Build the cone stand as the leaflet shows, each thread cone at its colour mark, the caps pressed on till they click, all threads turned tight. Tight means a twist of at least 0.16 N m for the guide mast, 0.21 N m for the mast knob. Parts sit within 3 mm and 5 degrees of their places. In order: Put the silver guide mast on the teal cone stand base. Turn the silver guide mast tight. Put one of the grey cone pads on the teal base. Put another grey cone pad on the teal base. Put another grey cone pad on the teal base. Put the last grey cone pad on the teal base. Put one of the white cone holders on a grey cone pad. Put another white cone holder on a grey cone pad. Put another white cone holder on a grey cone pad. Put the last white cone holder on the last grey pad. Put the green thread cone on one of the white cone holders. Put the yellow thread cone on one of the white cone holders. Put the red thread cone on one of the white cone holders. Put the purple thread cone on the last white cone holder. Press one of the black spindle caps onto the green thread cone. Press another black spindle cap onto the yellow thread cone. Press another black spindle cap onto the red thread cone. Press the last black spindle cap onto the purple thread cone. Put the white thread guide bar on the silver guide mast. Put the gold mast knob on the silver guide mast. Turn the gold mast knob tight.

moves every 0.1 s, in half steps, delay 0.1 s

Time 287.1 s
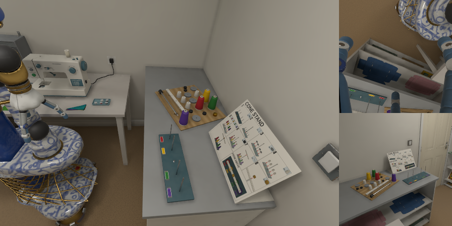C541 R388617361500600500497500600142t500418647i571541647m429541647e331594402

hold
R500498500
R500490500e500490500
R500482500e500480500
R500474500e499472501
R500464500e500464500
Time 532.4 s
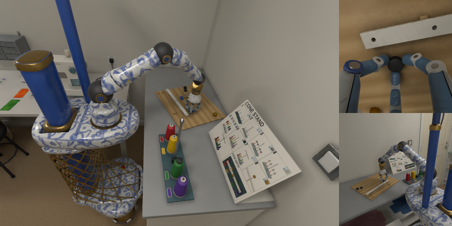C541 R556678469500600500526500596026t500480647i518510647m482510647e499569435

Ri493496496
Rt500506498
hold
R500496500
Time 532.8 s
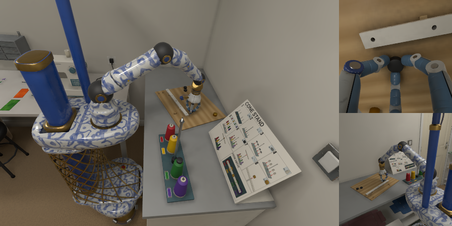C541 R556679469500600500526500596024t500480646i517510646m482510646e499569435

R498478496i494497498
R495460487
R488452466501502499500
R479452444500504500500
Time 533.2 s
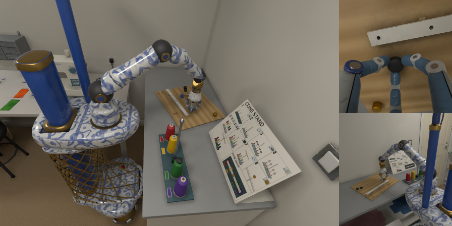C541 R554672466500600500527500596024t500480646i517510646m483510646e496563432

R473454424500504500500
R468456415499504501500
R466458410499506501500
R468458409499506501500
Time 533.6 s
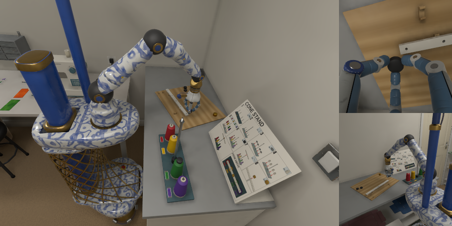C541 R548662449501600500530499595024t500480646i517510646m483510646e488551422

R466460408499506501500
R466462410
R465462409499504501500
R466462408499506501500
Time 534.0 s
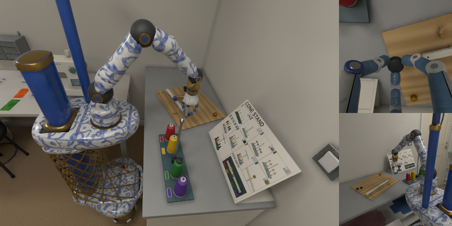C541 R540654429501600500534499594024t500480646i517510646m483510646e477542412

R465464409499506501500
R464466408499504501500
R464468408499504501500
R462470409499504501500
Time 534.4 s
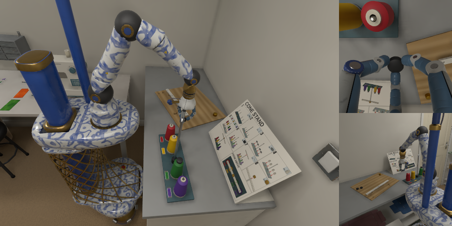C541 R532647410501600500537500593024t500480646i517510646m483510646e466536406

R459474409499504501500
R459480409500504500500
R461490419500504500500
R467500433499504501500
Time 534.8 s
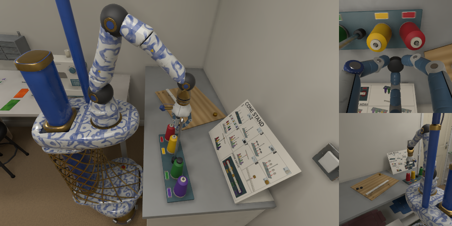C541 R523642391501600501540499592024t500480646i517510646m483510646e457533403

R478512457
R488518478
R496514493
hold
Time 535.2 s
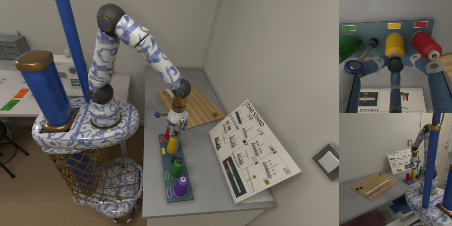C541 R520645385501600500541500591024t500480646i517510646m483510646e457533401

hold
hold
R501502499
R501504499
R501506499
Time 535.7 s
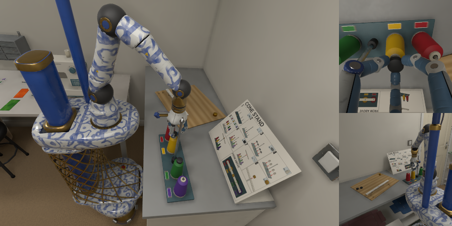C541 R520646385501600500541500591024t500480646i517510646m483510646e457533401

R500508500
R500508500
R500508500
R500506500
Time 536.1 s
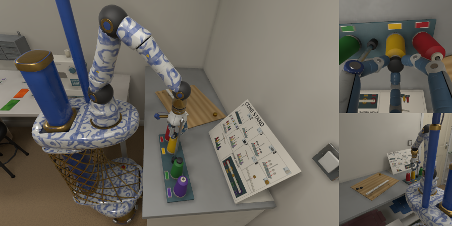C541 R520647385501600500541500591024t500480646i517510646m483510646e459533400

hold
hold
hold
R500502500t500508497i489494495m511493495
R500508500t500513494i483490491m517490491
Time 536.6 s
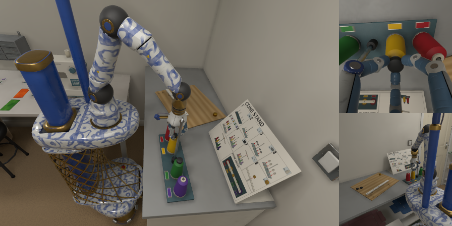C541 R520648385501600500541500591023t500481646i517510646m483510646e459534400

R497512500t500514493i482490490m518489490
R497512500
R497512500
R500514500i484490491
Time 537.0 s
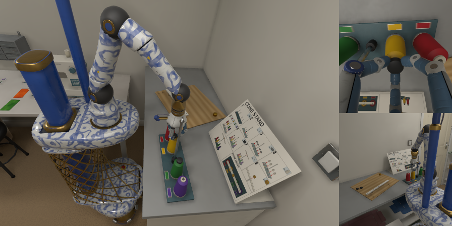C541 R520650385501600500541500591021t500482645i516510645m483509645e460534400

hold
R499510499
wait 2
R501500499
hold
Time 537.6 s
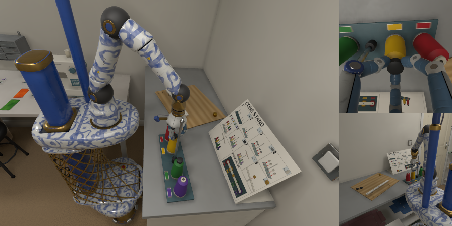C541 R520650385501600500541500591021t500482645i515510645m484509645e460534400

hold
hold
R500500500
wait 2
Ri485489492
Rt500510495i489492494m513492493
Rt500503498i496497498m505497498
Rt500499500i500501500m499500500
Rt500499500i501501500m499501500
Rt500499500i501501500m499501500
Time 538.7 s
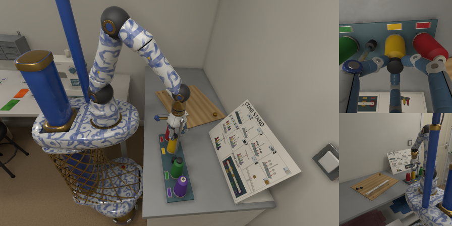C541 R520650385501600500541500591026t500479646i517511646m481510646e460534400

Rt500498500i502501500m499501500
Rt500496500i503502500m497502500
Rt500497500
Rt500497500i503501500
Ri503501501m498501501
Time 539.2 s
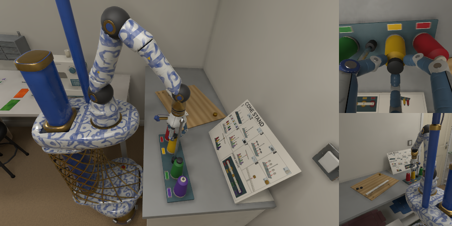C541 R520650385501600500541500591033t500475646i521513646m479512646e460534400

R500498500t500498501
R497488506m498501501
R495474514500502500500m499501500
R494464536501506501500i501500500
R497460558501510501500
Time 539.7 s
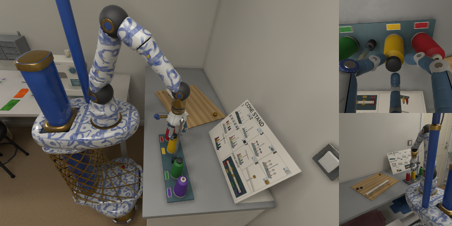C541 R519646387501600500542500591037t500473647i522513647m477513647e456532402

R504470583500510500500
R508482599500510500500
R517496604501508501500
R521504606503508500500
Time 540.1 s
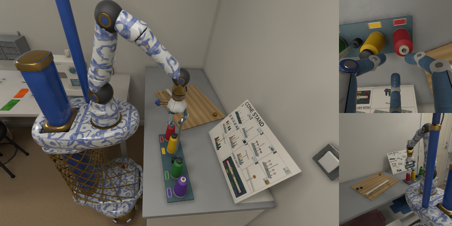C541 R521641406501600499549500587037t500473647i523513647m477513646e455531408

R521510606504506498500
R521514606504506498500
R524516605503506500500
R525518604503506500500
